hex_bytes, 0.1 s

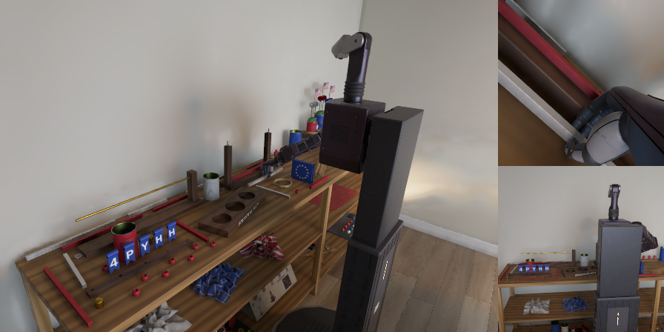R 112 686 1590, -14 98 11, -78 -17 60, 14, tips 13 26 105, 18 54 105, 4 52 105, -11 52 103, -23 54 92. Base. Camera 701, 1 37 93, 100 -3 0

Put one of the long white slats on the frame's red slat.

800800800800800800EA38008008008007F0800800800800800800800800800800800800800
